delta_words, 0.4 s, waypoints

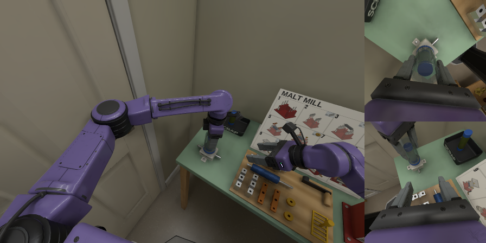R 272 466 295, -47 70 53, 75 0 66, 66. L 127 515 389, 0 100 0, -4 0 -100, 55. Base. Camera 622, 0 72 70, 100 0 0

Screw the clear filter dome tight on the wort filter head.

R right 0 L right 0 open 12 B500500500
